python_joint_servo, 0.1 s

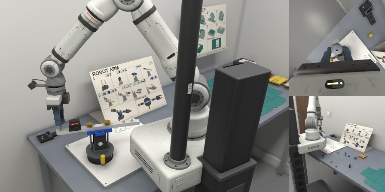R joints -58 30 109 -1 41 -3, 331 423 223, 1 0 -100, 88 -48 1, 37. Torso joints 582. Base. Camera -669 625 827, 77 -45 -45, -49 -87 2
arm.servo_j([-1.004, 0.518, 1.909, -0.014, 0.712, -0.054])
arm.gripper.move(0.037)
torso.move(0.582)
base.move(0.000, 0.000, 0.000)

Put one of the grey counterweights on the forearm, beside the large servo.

arm.servo_j([-1.000, 0.532, 1.909, -0.005, 0.703, -0.064])
arm.gripper.move(0.000)
